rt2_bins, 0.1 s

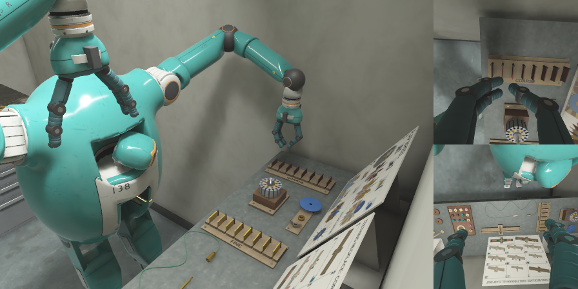R 270 -140 436, 0 1 -100, 0 100 1, 126, tips 0 -75 146, 12 74 147, -12 74 147. L 341 514 122, -2 1 -100, 100 -1 -2, 8, tips 0 13 145, 12 -12 146, -12 -12 146. Base. Camera 742 -399 660, -54 69 -48, 79 61 -2

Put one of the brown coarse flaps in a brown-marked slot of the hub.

0 128 128 128 128 128 128 0 128 128 128 128 128 128 128 128 128 121 127 117 128 128 128 238 128 128 128 128 128 128 128 128 128 128 128 128
